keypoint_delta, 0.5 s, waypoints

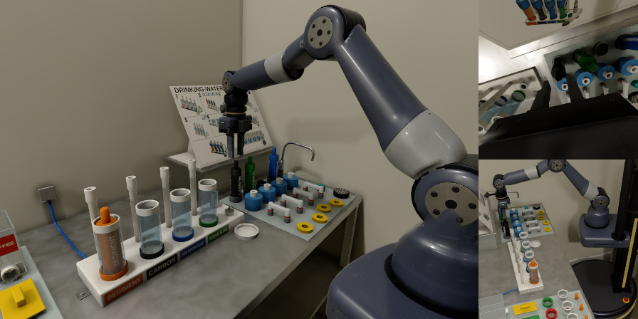R -9 245 832, 0 100 0, 67 0 74, 34. Base. Camera 418, 0 31 95, 100 -1 0

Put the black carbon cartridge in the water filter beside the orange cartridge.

R500537500 B500500500
